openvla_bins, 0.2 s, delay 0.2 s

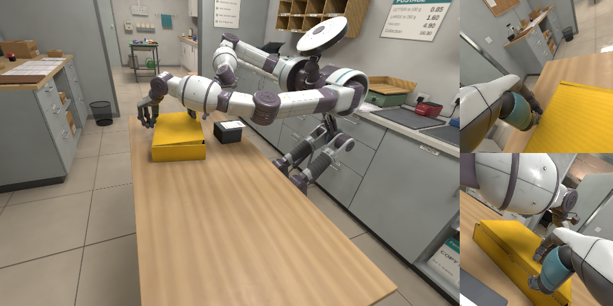R -156 -192 1105, -24 92 31, -81 -1 -59, 38, tips 21 29 153, 30 87 154, 6 88 155. L -399 -146 1085, -7 86 51, 92 25 -29, 0, tips 20 -51 152, 30 -65 155, 6 -65 154. Base. Camera 525, 7 -85 -52

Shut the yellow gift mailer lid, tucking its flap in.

128 130 129 141 136 115 81 128 128 128 128 128 128 128 128 128 128 128 128 128 128 128 0 128 128 128 128 128 128 128 128 128 128 128 128
